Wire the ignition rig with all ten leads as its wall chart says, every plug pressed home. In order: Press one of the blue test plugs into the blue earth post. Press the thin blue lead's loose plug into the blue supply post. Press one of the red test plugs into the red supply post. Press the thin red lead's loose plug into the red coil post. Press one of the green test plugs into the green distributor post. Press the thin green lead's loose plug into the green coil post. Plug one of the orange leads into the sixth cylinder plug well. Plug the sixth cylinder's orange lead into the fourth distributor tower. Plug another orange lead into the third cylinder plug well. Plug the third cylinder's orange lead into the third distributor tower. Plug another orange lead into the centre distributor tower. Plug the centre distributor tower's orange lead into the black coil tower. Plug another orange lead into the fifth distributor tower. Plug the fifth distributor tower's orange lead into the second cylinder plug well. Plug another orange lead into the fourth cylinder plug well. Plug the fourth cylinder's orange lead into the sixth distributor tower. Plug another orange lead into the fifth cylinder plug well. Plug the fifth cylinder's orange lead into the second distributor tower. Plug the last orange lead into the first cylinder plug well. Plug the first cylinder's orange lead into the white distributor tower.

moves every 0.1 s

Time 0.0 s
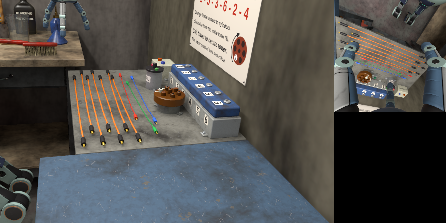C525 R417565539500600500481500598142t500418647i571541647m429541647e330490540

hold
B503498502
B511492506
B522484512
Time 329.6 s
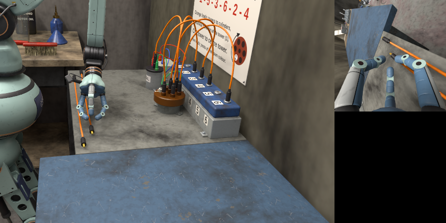C525 R447629498513559420492581558025t500480647i518510647m482510647e436502546

R499513497497498501500
R500506499
hold
hold
hold
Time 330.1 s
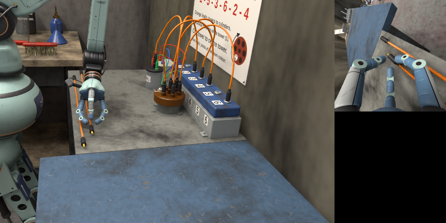C525 R447631497514557419491582557025t500480647i518510647m482510647e439507547

hold
R501502497
R502505494500500501500
R502509493
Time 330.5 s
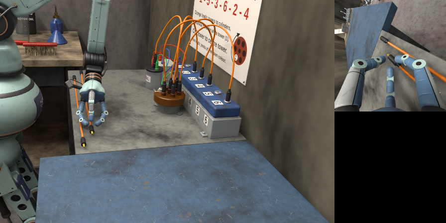C525 R447632496513558419490582557025t500480647i518510647m482510647e440508546

R501511495
R500510498
R500508499
R500506499
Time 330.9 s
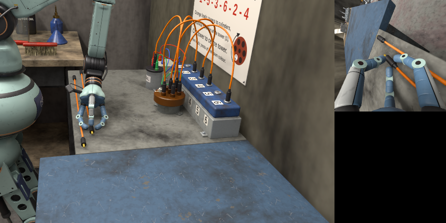C525 R447636495513558419490582557024t500480647i518507646m482508646e443512546

Rt500505500i495501501m504500501
hold
Rt500505500i495502501m505501501
Rt500502499i496503499m503502499
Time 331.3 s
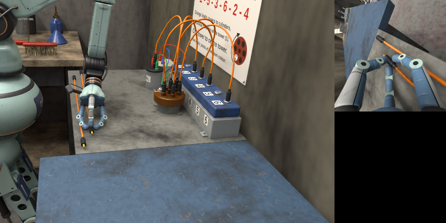C525 R447636495513558420490581557016t500485647i516504647m485505647e443512546

Rt500506497i490500496m509499496
Rt500510495i485497493m514496493
Rt500512494i482495491m517493491
hold
Rt500509496m516494492
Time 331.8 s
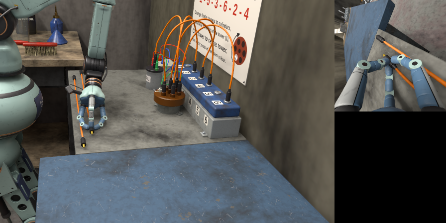C525 R447636495513558419490582557009t500490644i513502645m487504645e443512545

hold
hold
R501497499
R501491499
R500484499
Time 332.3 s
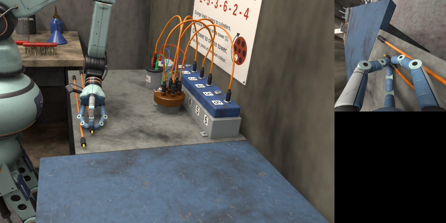C525 R448635494513558419490582557008t500491644i513503645m487504646e442511545

R499481500t500507496i484495492
R499486500i485495492
Rm515494492
hold
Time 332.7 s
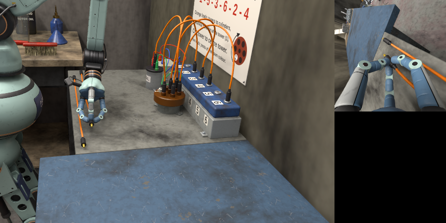C525 R448629494513558419490582557009t500491644i513503645m487504646e439505544

Rt500506497i485495493
R500499500
R500493500501501500500m515495493
R501485500502501499500i485496493m514495493
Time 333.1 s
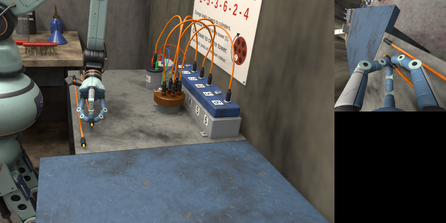C525 R448628494513558420490581557009t500491644i513503646m487504646e438504544

R502474500504502499500i486496493
R504465500506503499500t500505497i487496493m513496493
R509457501510505499500t500504498i488497494m513496494
R514454502512506498500m512496494
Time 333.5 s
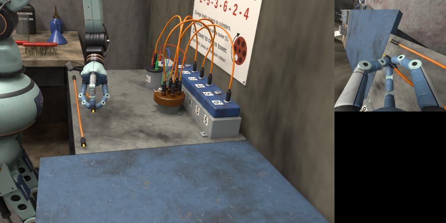C525 R450613495510566425495575566009t500490644i513504646m487505646e423487536

R521456504514506497500
R527461506515506498500
R532468506515507498500
R536474507516507497500
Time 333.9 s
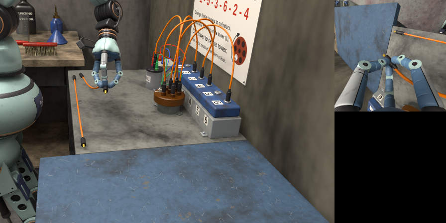C525 R461596497507580441505559581009t500490645i513504646m487505646e406475528

R538480508516507497500
R539484508516507498500
R540487508517507498500
R540491508517507497500m511496495
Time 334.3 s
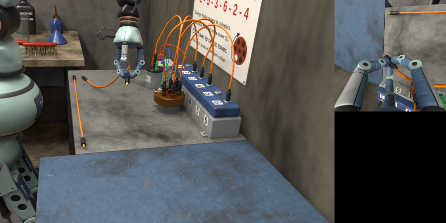C525 R476590501505591459515540590009t500490645i513504646m487505646e408475524

R541494508516507496500
R542496508516507497500
R543497509517507497500t500504498
R544499509517507497500i489497494
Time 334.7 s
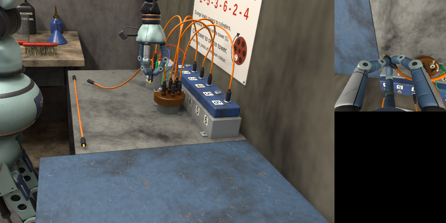C525 R497587505506599485528513595009t500490645i513504646m486505646e417481520

R543500508516507496500
R542501508516507496500
R542501509517507497500i488497494
R542502509517507497500i487496494m512495494
